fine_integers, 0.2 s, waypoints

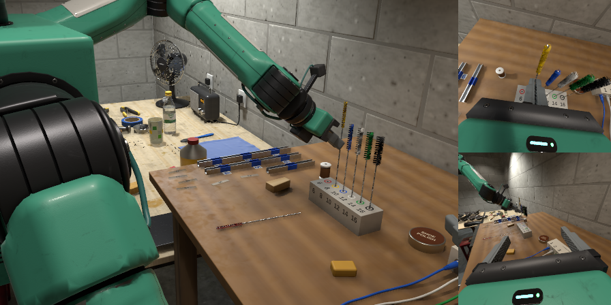R 555 -421 215, 56 83 -7, 83 -55 13, 110. L 697 -10 158, 77 -11 -63, -13 -99 1, 2. Camera 18 -623 488, 51 78 -38, 84 -54 1
55474,-42070,21450,-16692,-10327,-16708,11000,69678,-998,15779,27787,-1782,13151,186

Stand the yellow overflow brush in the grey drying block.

55469,-42062,21460,-16687,-10341,-16720,11000,69696,-908,15324,27785,-1789,13163,0
